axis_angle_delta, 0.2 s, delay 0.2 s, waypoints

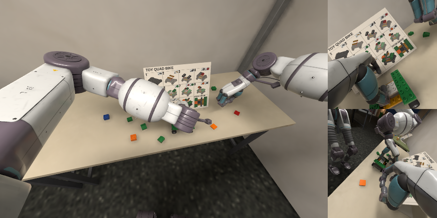R 682 -290 128, 1 0 -100, -27 96 0, 0, tips 24 51 131, 34 63 133, 9 55 83. L 610 -51 66, 17 1 -99, -98 -14 -17, 26, tips 25 -26 134, 25 -89 135, 9 -55 93. Base. Head 6 51. Camera 218 8 605, 63 7 -77, 11 -99 0

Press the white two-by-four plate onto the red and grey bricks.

right position: 0.0 0.1 -0.1; thumb: 0.0 -0.3 0.1; index: -0.4 0.4 0.2; middle: 0.0 0.1 -0.5
left position: 0.0 0.0 1.5; rotation: 0.15 -0.61 0.77 0.8; gripper: 2.9; thumb: -0.1 0.2 -0.1; index: 0.0 -0.2 0.0; middle: 0.0 0.0 0.0
base: 0.0 0.0 0.0
head: -0.4 0.0
